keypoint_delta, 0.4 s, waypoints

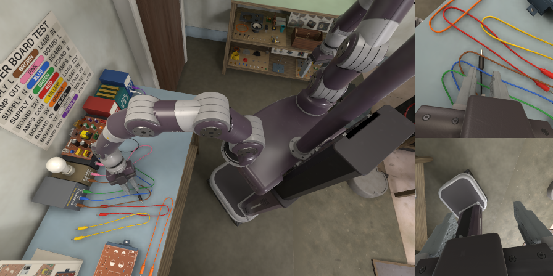R 514 646 671, 0 100 0, 97 0 24, 94. L -281 801 156, 22 87 -45, -91 1 -42, 25. Base. Camera 872, 3 90 44, 100 -4 0

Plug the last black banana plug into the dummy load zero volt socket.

R500500500 L502509486518499503506499507 B500500500
